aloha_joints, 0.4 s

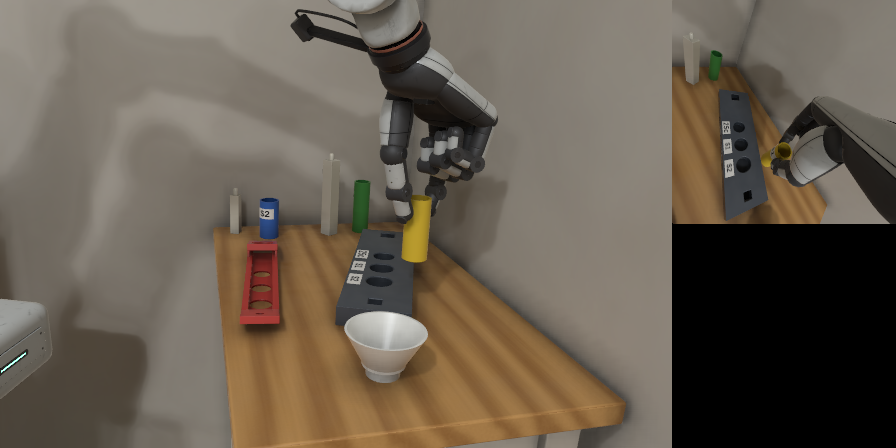R joints -21 15 99 18 43 -59, 619 300 139, 0 0 -100, 65 76 0, 13, tips 21 42 176, 22 90 177, 9 62 92, -14 59 82, -31 59 74. Torso joints 406. Camera 597 -385 313, -11 95 -29, 99 13 4
[-0.362, 0.260, 1.720, 0.310, 0.744, -1.023, 0.09, 0.021, 0.042, 0.176, 0.022, 0.090, 0.177, 0.009, 0.062, 0.092, -0.014, 0.059, 0.082, -0.031, 0.059, 0.074, 0.406]

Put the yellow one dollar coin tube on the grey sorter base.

[-0.488, 0.232, 1.790, 0.272, 0.643, -0.850, 0.00, 0.022, 0.055, 0.173, 0.024, 0.078, 0.174, 0.009, 0.063, 0.089, -0.015, 0.061, 0.080, -0.031, 0.059, 0.073, 0.406]
